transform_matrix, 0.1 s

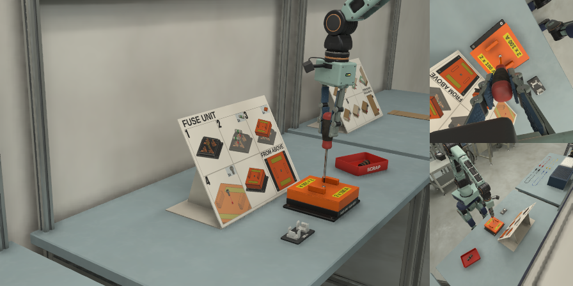R 452 -65 231, 2 2 -100, -93 37 -1, 28. Base. Camera -148 1289 610, 56 -78 -29, -81 -59 2
matrix: -0.372 -0.928 0.022 0.452 -0.928 0.372 0.025 -0.065 -0.031 -0.011 -0.999 0.231; gripper: 0.028
base: 0.000 0.000 0.000

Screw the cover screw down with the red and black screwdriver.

matrix: 0.116 -0.993 0.005 0.450 -0.993 -0.116 0.027 -0.065 -0.026 -0.008 -1.000 0.231; gripper: 0.019
